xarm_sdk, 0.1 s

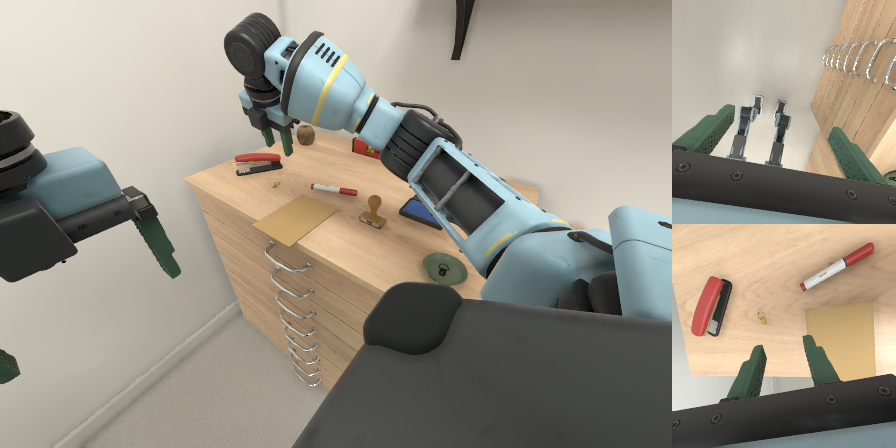R 638 -447 158, 24 -30 -92, -97 -10 -22, 44. L 430 -47 186, 0 0 -100, 0 -100 0, 110. Camera 187 -69 378, 47 -63 -62, -80 -60 0
right.set_servo_cartesian([638.2, -446.8, 158.4, -166.7, -18.7, -88.2])
right.set_gripper_position(340)
left.set_servo_cartesian([429.8, -46.7, 186.2, -180.0, 0.0, 0.0])
left.set_gripper_position(850)

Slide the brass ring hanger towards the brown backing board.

right.set_servo_cartesian([655.4, -446.5, 149.0, -169.9, -26.0, -83.0])
left.set_servo_cartesian([429.8, -46.7, 186.1, -180.0, 0.0, 0.0])
